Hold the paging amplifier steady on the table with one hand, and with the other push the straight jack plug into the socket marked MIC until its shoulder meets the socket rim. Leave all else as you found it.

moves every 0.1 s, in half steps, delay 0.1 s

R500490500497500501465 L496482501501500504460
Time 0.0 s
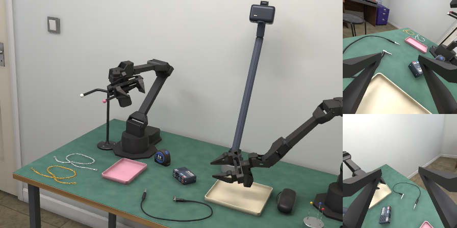C520 R473632652551508414416526453066 L550699628405531505495469595066

R504494495497494509500 L492482504503504505460
R510500489498484527500 L486484510503510503460
R518510478498472544500 L481482519505518504460
R524522472498462556500 L477480526504526501463
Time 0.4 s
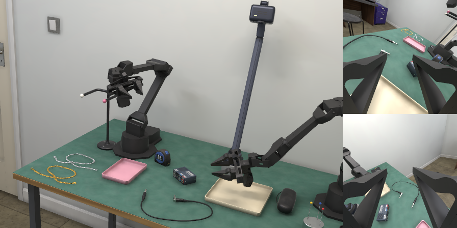C520 R474634650555514417417517447036 L549699630405530510499467594037

R525536468501454561500 L476478534504530501500
R526548466501448561500 L477478539500532500500
R525560464502442558500 L478482541498532499500
R525570464503438556500 L478486541497534497500
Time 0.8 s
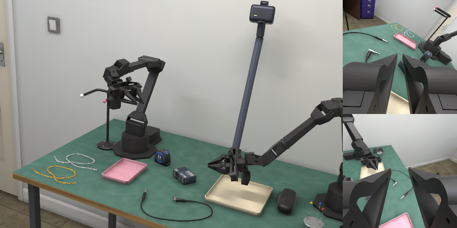C520 R478642645567535434433491427031 L547698636409532526514464592007

R527578463502436551500 L478488541495532496500
R528584461503434549500 L479488539493532496500
R528588461502430545500 L480488542489532494500
R529590463501428542500 L482490542487532494500
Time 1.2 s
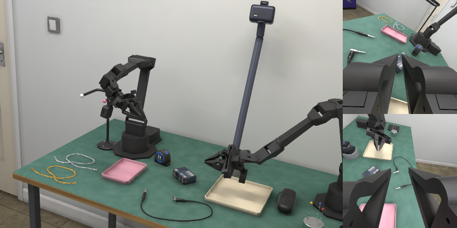C520 R482657639574556461468478408031 L544698643416536541528463589007

R526590466502426539500 L482492542485530493500
R524592466501426536500 L482496542482530492500
R518594464499426534500 L482498542480528491500
R516592465498424531500 L480500542477526492500
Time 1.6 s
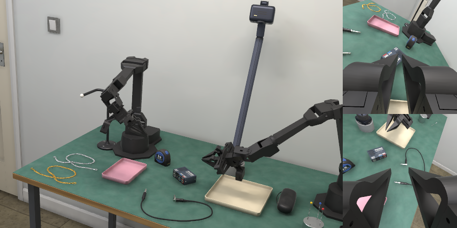C520 R485671635571569489507477403031 L542699649425544550538466586007

R516590465499424529500 L481502540475524494500
R519588468499422527500 L481502538472522495500
R519590468498422527500 L482502536472520495500
R516590471498422525500 L482502534470516496500
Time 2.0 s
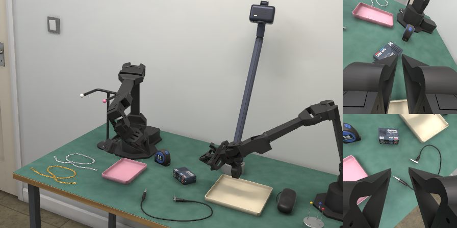C520 R489689629556580520555482418031 L540702655436556552547475585007

R511588472497422522500 L484504530470514496500
R509586473499422521500 L483504526467512498500
R509580473499420521500 L482504522466510499500
R509572473500420519500 L482506517465508499500
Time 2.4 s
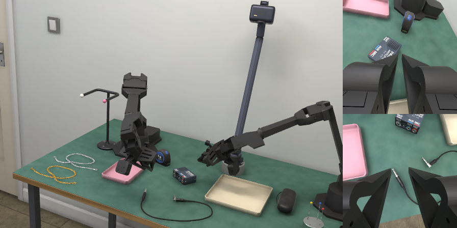C520 R490705626533586540586490450031 L539705659443568546551485585007

R508558477501426517500 L483504513468506502500
R504542480501438515500 L485502512472506503500
R499526485501456511500 L489496509479504506500
R497512489499472508500 L488490504485502506500
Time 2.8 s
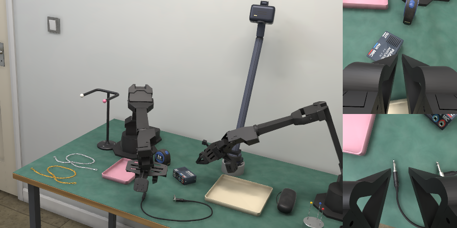C520 R491714623509586550599498485031 L538709661446575537553497585007

R497502491
L489482503
R501492492
L490482505501500504500
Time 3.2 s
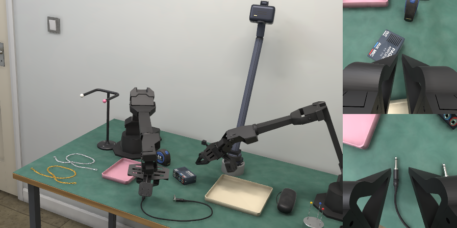C520 R491716623504586551600501491031 L538709661445577534553501585007

R503490492496498499500
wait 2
R497494491 L489482496
R490502484494502500500 L480482485
R486512479494506500500 L471486472
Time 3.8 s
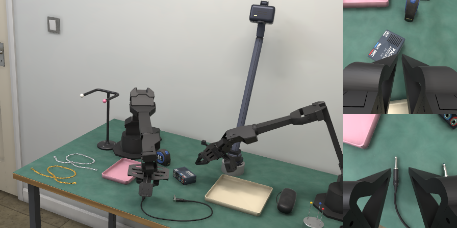C520 R491716623504586551600500491031 L537709661445577534553501585007

R483520473494510500500 L465492459499500502500
R483530475496510499500 L462500456499498504500
R485536482496510499500 L464510463
R487536489 L473518474
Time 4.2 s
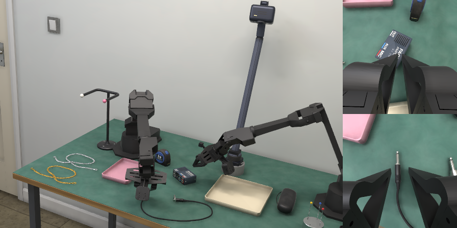C520 R488721620506586550599500487031 L534711655446577533554501584007

R490530492498504499500 L484524484499498502500
R493522496498500499500 L490520491
R497512497 L493510496
R499504497 L494502498
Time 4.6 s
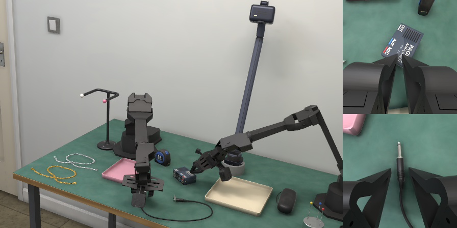C520 R487727620507587550599500486031 L532717653446578533553502585007

R499502497 L494496498501500503500
hold
hold
R499500497497502501469 L497490497
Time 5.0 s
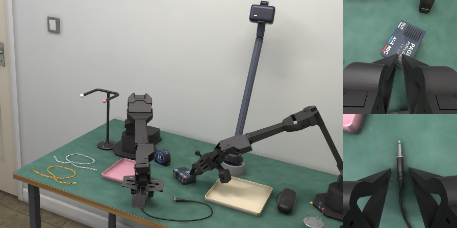C520 R487727620507587550599499487031 L532718653446578533554502584007

R499494496 L503500499500500500500
R497486495496500501500 L509516499499502496500
L517532499499502491500
L526550498496504486500
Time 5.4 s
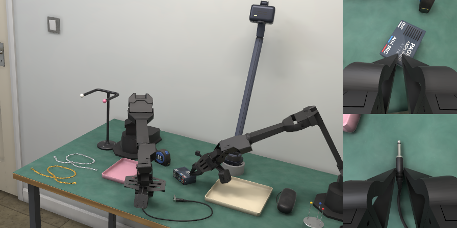C520 R489727619507587549599499487012 L532718653446578533554501584007

L535566497495504484500
L542578495494504479500
L542582495
hold
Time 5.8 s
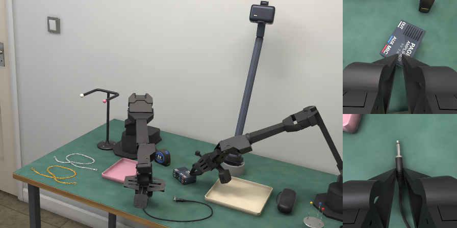C520 R488727619507587549599499487011 L532718653446578533554501584007

hold
R498462499496500499500
R506442506496502499500
R515428513494512494500
R524422516489524488500
R533432521487534483500
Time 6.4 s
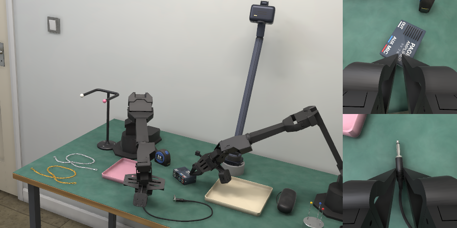C520 R489723622510586550599498484011 L532718653446578533554501584007

R532446525487540481500
R532458530488542479500
R536464531486542479500
R538472532485544480500
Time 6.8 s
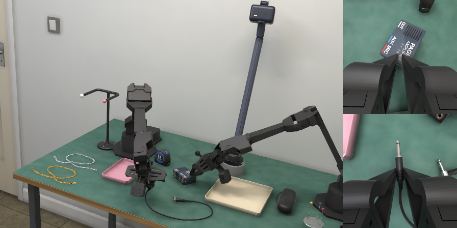C520 R494719627527586544593489464011 L532718653446578533554501584007

R541476530483544482500
R537482529483544482500
R534486526483542482500
R531490521481542481500
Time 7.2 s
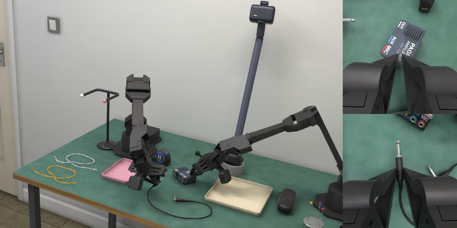C520 R500719632542584533582480447011 L532718653446578533554501584007

R532494519480542483500
R534496518480542485500
R534498518480542485500
R534498513479542487500
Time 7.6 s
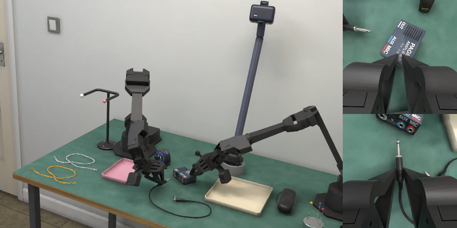C520 R505721637556581514564468430011 L532718653446578533554501584007

R530498510478540489500
R527496507482532492500
R523496508485524493500
R519492506
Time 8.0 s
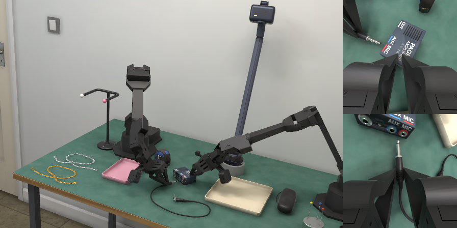C520 R509724640561579496547459422011 L532718653446578533554501584007

R513488504
hold
R505482497
R504482495
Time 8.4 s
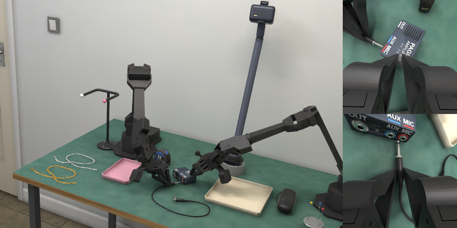C520 R511725642562578493543458420011 L532718653446578533554501584007

hold
R503482492
R501482485497502497500
R497482478499504496500
R498480474
R501482477
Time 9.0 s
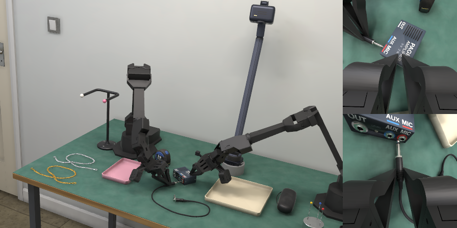C520 R511724641563577492542458420011 L532718653446578533554501584007

R503486484
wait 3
R504486495
R503482497494500500500
hold
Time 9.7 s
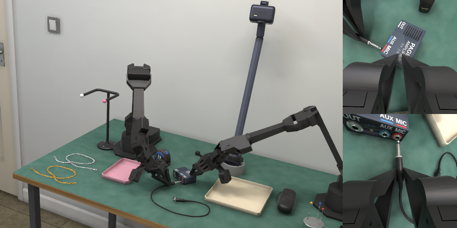C520 R511723640563577492541458419011 L532718653446578533554501584007

R505482497
R509482499
R515480501
R520480504
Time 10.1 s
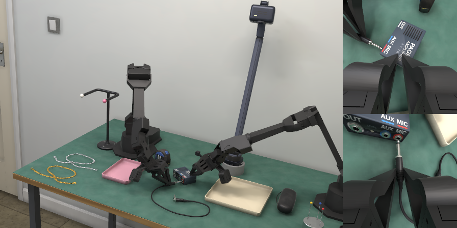C520 R511724640563577492541458419011 L532718653446578533554501584007

R523480508494498498500
R528482511
R533482515497494497500
R530482512
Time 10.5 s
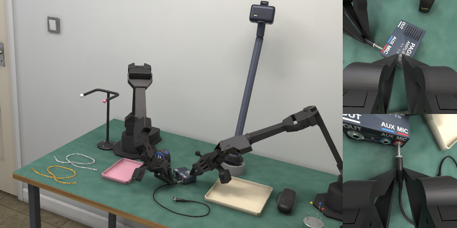C520 R514723642563577492541458419011 L532718653446578533554502584007

R528482511
hold
R528480511
R528480509497492497500
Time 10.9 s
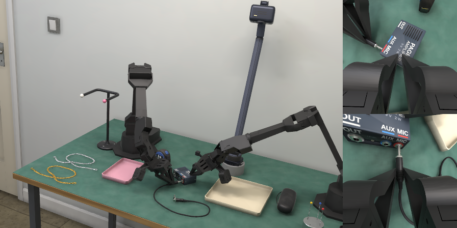C520 R514723642563577491541458419011 L532718653446578533554502584007

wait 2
R537486514498486493500 L540582492
R548492520501482490500 L540580488
R557490531
R563488540503484492500 L539580485
R565486545502484494500 L537580483494502479500
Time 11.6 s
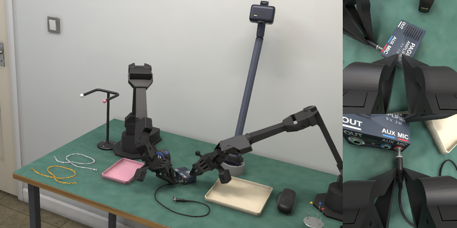C520 R515723643565576493541458419012 L532718653446578533554502584007

R574486550502482494500
R579486554501478496500 L536580480
R584486557501476496500
R584486557 L534580480494500479500
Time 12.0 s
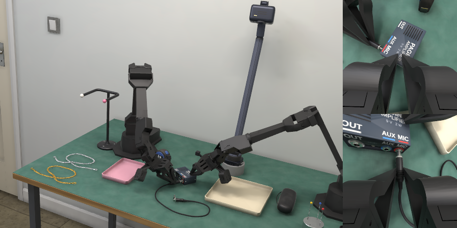C520 R516723644565576493540458419012 L532718653446578533554502584007

R570486548499476496500
R570486548
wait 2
R549488529499484496500 L535580484496502480500
R528492511497492497500 L537582489
R506492496497498497500 L540582494494504479500
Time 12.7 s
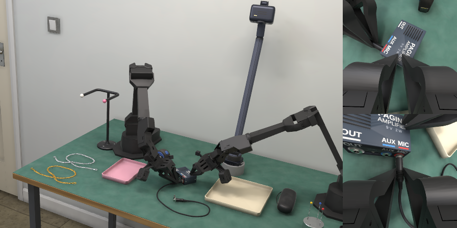C520 R518724645565576494541459418012 L532718653447578533554502584007

R489492484494504498500 L540582499
R485492482496506499500
hold
R492490487496504499500 L539582498
R499490491496502499500 L537582495
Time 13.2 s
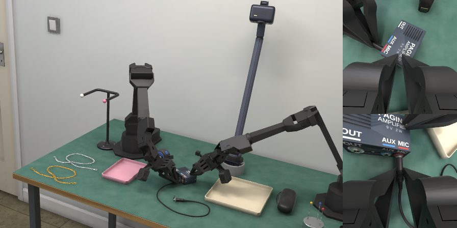C520 R518723645565576493541458419012 L532718653446578533554501584007

R501490492
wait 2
R501490492496502499516 L528566497497504484500
R501490490496500499500 L520550498497502489500
L511532497499502491500
R499488491 L505512497499502496500
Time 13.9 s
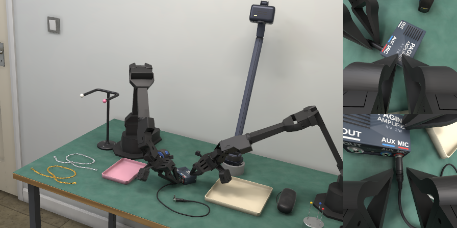C520 R518723645565576493541458419027 L532718653447578533554501584007

R489478496 L504480495500500500500
R475462498 L507448492501500504500
R459436491492500497500 L513422487
R446412484 L516400484
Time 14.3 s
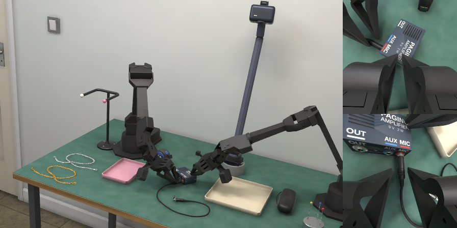C520 R515721645565576494541458419028 L534717653448579533554500584007

R437402481 L514384482
R435400481 L516388482
R444412484 L513404485
R458430486 L510420489
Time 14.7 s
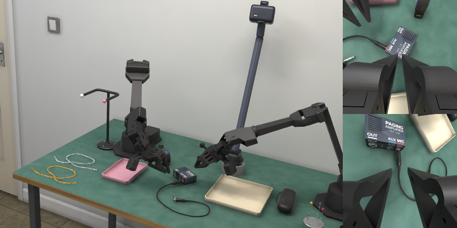C520 R505709643566575493540457419028 L537706650448578533554500584007

R477450488 L504438493
hold
R497474491492500499500
hold
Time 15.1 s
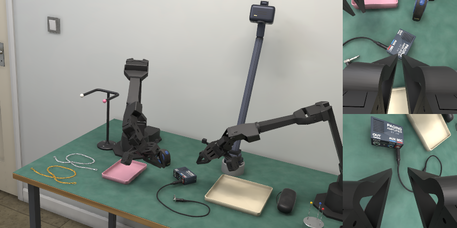C520 R503706643566575494541457419028 L537703650448579533554500584007

hold
hold
hold
hold
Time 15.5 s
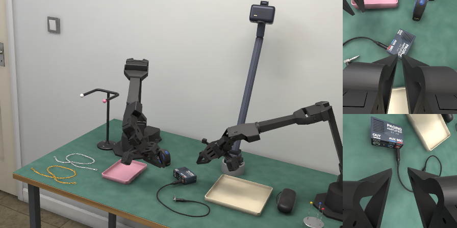C520 R503705643566575493541457419028 L537703650448579533554500584007

hold
hold
hold
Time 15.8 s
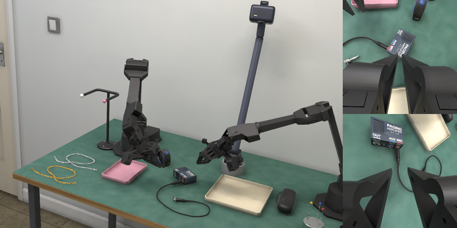C520 R503705643566575493541457419028 L537703650448579533554500584007

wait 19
R499480491
done
